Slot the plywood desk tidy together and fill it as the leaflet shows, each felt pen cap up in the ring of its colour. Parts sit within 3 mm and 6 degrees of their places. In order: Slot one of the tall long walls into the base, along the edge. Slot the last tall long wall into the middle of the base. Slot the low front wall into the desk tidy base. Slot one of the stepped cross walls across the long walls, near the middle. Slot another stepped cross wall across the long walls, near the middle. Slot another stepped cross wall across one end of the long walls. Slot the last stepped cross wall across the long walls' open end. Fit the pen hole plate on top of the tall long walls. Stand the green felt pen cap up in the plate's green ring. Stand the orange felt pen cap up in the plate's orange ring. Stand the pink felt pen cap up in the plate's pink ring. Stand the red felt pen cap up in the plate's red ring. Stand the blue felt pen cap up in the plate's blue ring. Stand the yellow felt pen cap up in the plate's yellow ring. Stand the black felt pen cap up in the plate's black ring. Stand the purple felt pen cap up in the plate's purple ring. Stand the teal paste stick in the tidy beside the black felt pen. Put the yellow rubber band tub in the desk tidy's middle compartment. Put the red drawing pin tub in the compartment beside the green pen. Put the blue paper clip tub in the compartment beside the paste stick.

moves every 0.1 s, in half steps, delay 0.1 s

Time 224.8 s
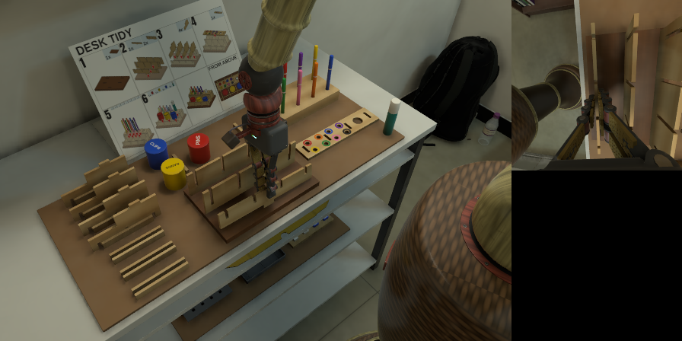C547 R505689409506599484439516578005e538526391

R498502506
R496502507
R498502509
R502502507
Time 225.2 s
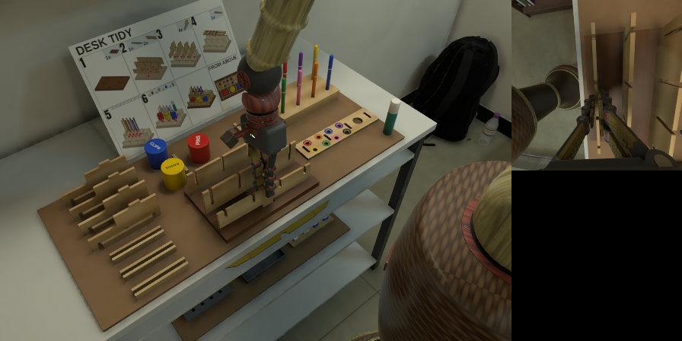C547 R504689409506598483439517577005e537527392

R506502508
R511502506506500502500
R512502504509498502500
R508504499513498503500
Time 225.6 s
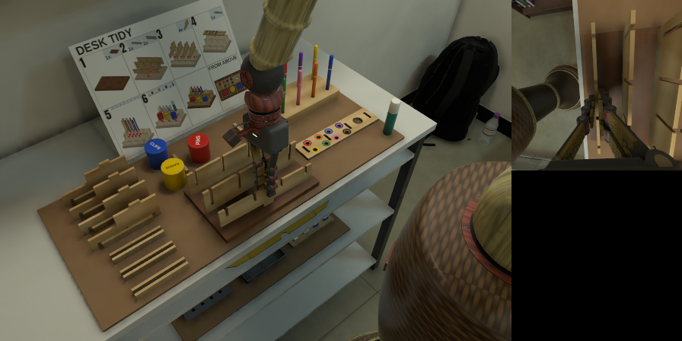C547 R505689410505599484439515578005e538527393

R502504491517500504500
R502508488519500505500
R503508490516500508500
R504504493
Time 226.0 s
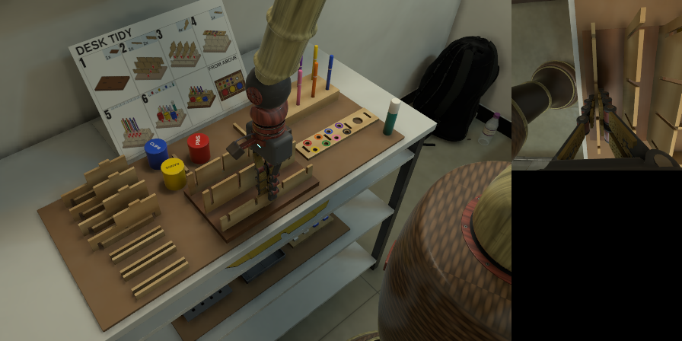C547 R506691409502600497438504579005e537526388

R503502497502500504500
hold
hold
R501502498497500500524
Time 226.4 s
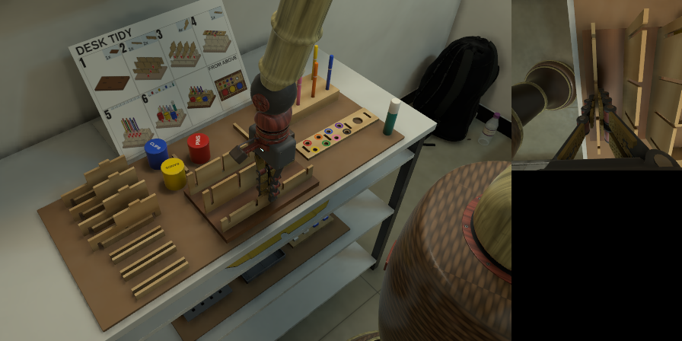C547 R506691408500600500438500579005e538525386

hold
R501502498500500500500
hold
hold
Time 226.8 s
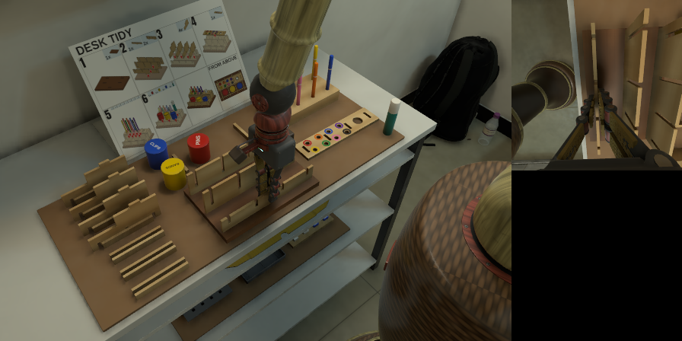C547 R506692408500600500438500579010e537525386

R503496500
hold
hold
hold
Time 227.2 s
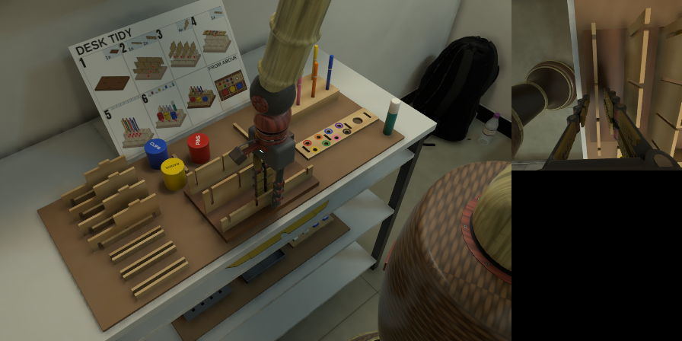C547 R506692408500600500438500579030e537525386

hold
R500482500
R497464497
R483442496
R465428492
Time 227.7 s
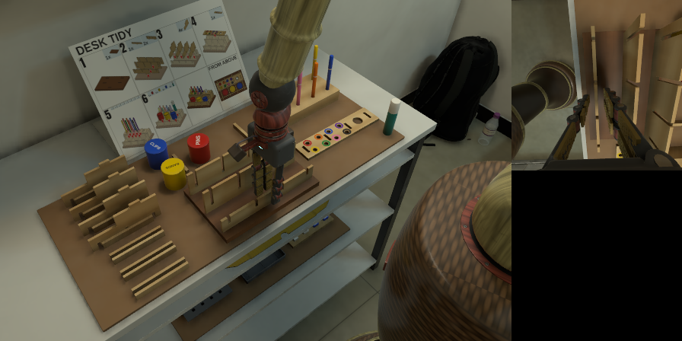C547 R505689408500600500438500579030e539523385

R438430491
R416444486
R403468483
R397486483
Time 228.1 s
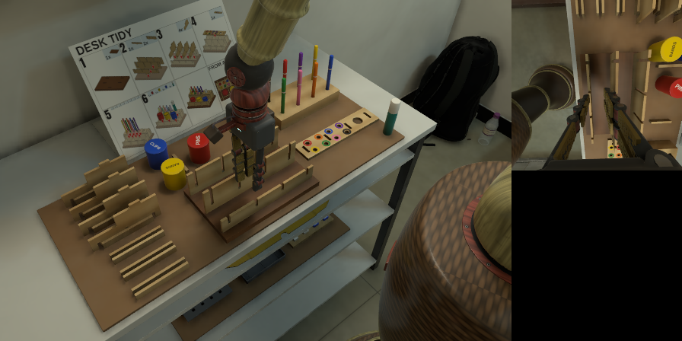C547 R493675406500600500438500579030e539516379

R397496483
R397496483
R399496482
R399498482
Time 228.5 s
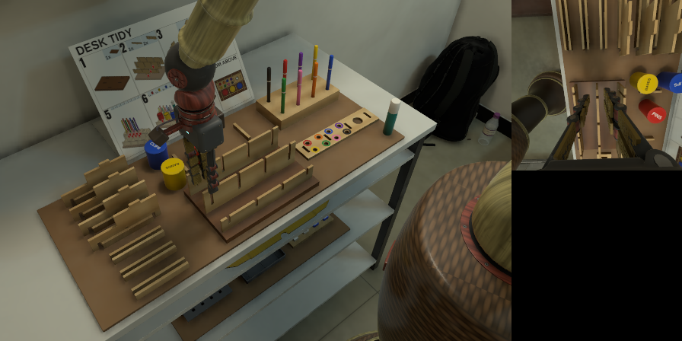C547 R470674402501600500438501579030e528522375

R399502482
R400502483
R412504485
R426502489
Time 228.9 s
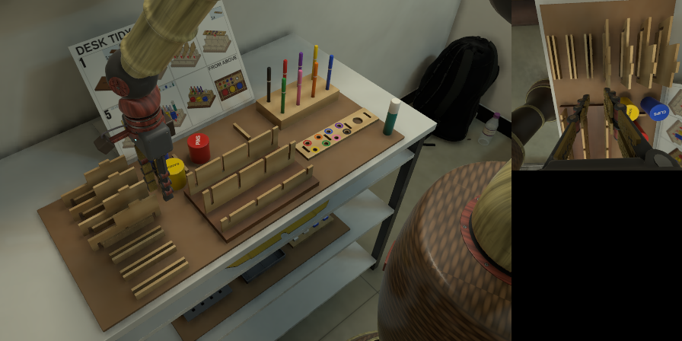C547 R447675398501600500438501579030e517531373

R449500492
R473498496
R491498498
R500496500
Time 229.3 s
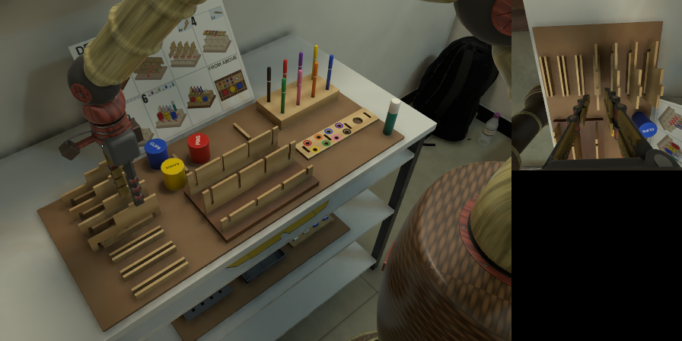C547 R435676396501600500438501579030e511537372

hold
hold
hold
R502512501
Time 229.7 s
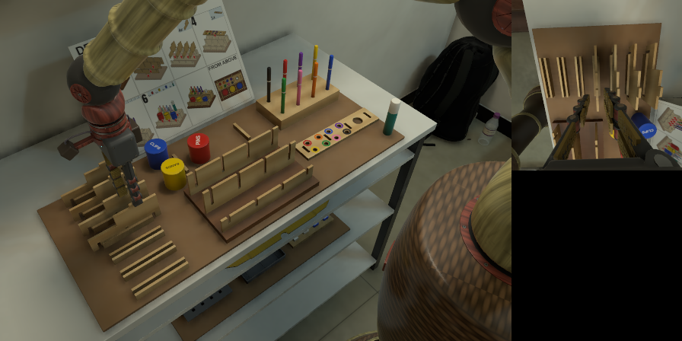C547 R434676396500600500438500579030e511538372

R502528501502502501500
R503542503
R502546501
R504540501
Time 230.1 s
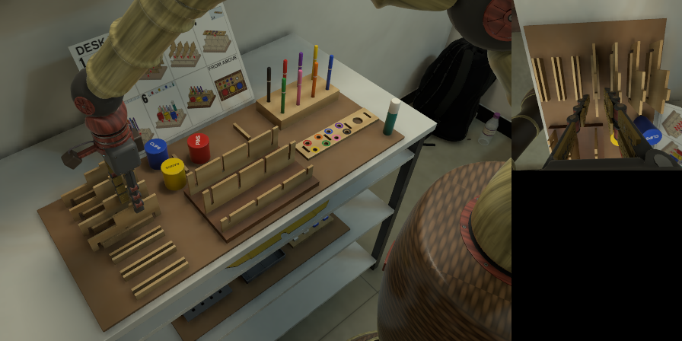C547 R434683396500600500439500579030e509541372

R503522500
R502506501
hold
hold
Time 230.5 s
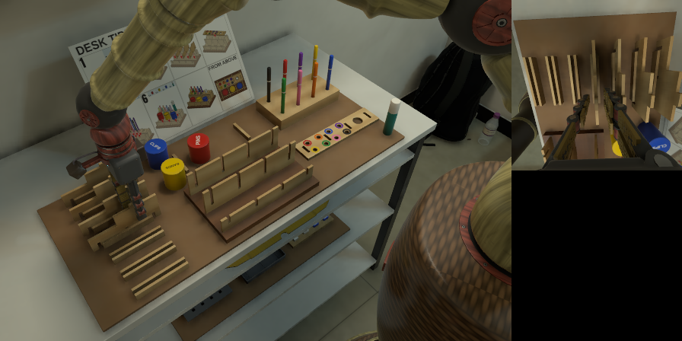C547 R434688396500600500439500579030e507546373

R503496500499500502470
hold
hold
hold
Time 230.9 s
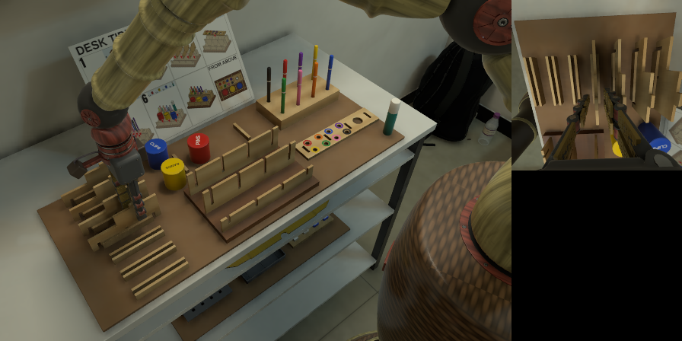C547 R434688396499600500439500579030e507546373

hold
hold
hold
hold
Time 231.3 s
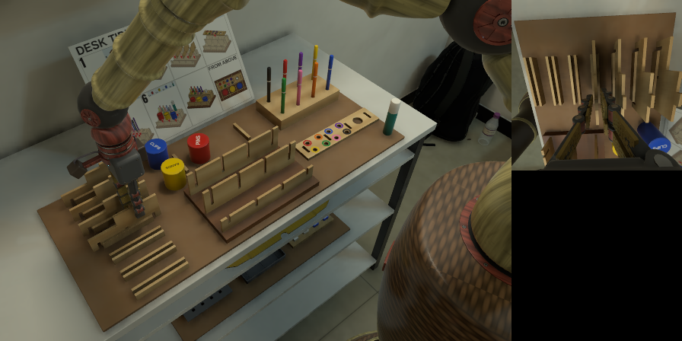C547 R434688396499600500439500579011e507546373

hold
hold
hold
hold
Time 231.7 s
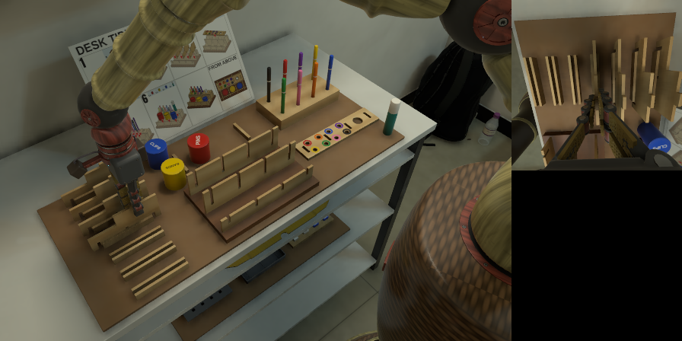C547 R434688396499600500439500579005e507546373

hold
hold
R503480503
R504462501
R507434504502496501500
